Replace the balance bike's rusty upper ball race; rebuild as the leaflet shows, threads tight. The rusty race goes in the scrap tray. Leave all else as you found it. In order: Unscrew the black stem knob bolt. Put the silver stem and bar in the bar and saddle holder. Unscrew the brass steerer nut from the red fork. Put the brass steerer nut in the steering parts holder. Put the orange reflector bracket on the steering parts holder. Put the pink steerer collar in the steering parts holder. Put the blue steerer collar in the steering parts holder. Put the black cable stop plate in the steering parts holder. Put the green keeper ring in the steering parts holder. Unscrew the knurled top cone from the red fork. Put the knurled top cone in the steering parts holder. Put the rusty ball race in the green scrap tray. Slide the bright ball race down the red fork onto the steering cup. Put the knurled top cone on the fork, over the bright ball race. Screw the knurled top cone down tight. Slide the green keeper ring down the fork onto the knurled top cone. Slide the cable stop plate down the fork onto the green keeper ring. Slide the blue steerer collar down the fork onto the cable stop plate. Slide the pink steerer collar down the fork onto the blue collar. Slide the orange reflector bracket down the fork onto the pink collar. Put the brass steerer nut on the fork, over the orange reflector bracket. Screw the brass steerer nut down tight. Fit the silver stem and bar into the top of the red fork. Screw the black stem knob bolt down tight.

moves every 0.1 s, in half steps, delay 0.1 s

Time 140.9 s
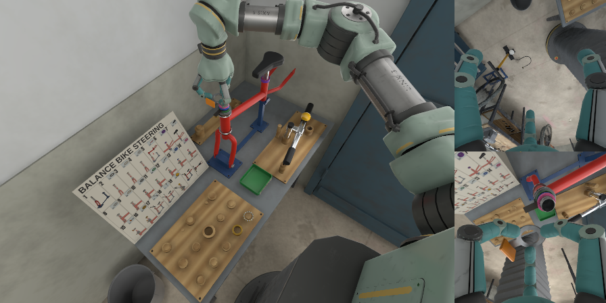C555 R487619373500600500600500494034t500475632i522512632m478512632e557562359 L423574206500600500556500583142t500582647i571459647m429459647e443538142

R470572397500504500500
R474590411
R480602426498504500500
R486614443498504500500
R490622459
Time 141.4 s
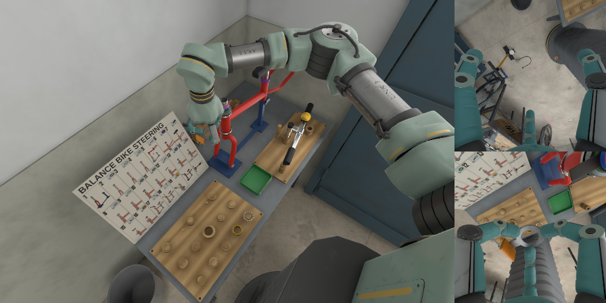C555 R480635352501600500600499491034t500475632i522512632m478512632e551572358 L422574206500600500556500583142t500582647i571459647m429459647e443538142

R494626473500504502500
R497628478
R498628484500504502500
R498628484
R498628484500502500500
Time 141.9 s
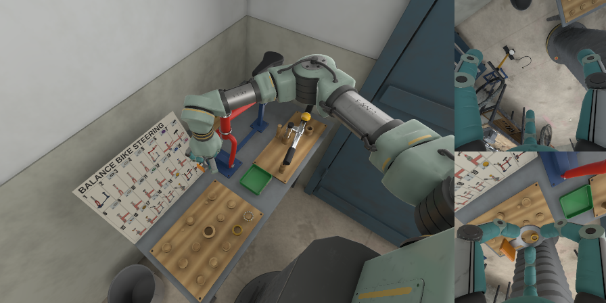C555 R478663346500600500599500488034t500475632i522512632m478512632e547589355 L422574206500600500556500583142t500582647i571459647m429459647e443538142

R498628484500502500500
R498626484500504500500
R500622484
R500604488
R501586490
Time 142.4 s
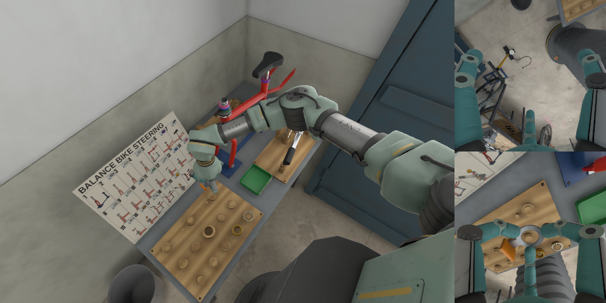C555 R477691342501600499599499486034t500475632i522512632m478512632e542606349 L422574206500600500556500583142t500582647i571459647m429459647e443538142

R501562496
R502544498
R502524500
hold
hold
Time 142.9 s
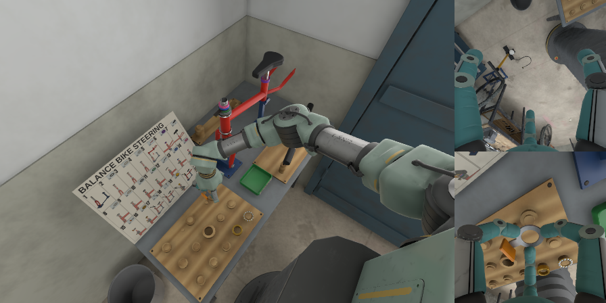C555 R477706341501600500599499486034t500475632i522512632m478512632e540615344 L422574206500600500556500583142t500582647i571459647m429459647e443538142

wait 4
R504496501
hold
hold
R502496500
hold
Ri496500499m505496497
R502500500
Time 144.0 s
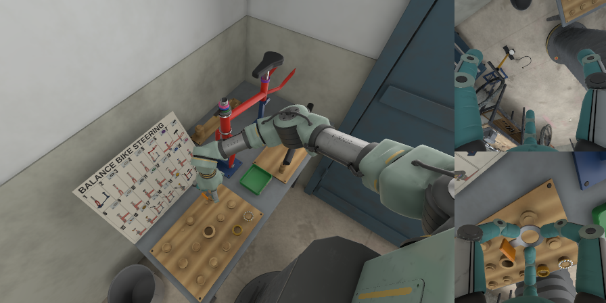C555 R477706341501600500599499486034t500475632i522512632m478512632e540615344 L422574206500600500556500583142t500582647i571459647m429459647e443538142

R502504500
R502510500
R502512500
R502512498
R502512498
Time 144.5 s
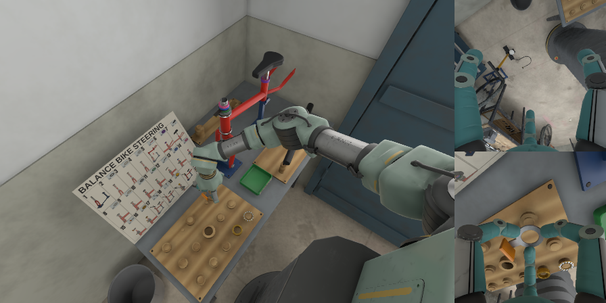C555 R477707342501600500599499486034t500475632i521512632m478512632e539616343 L422574206500600500556500583142t500582647i571459647m429459647e443538142

R502512498
R502512500500498502500
R502510500
R502510500
R502510500
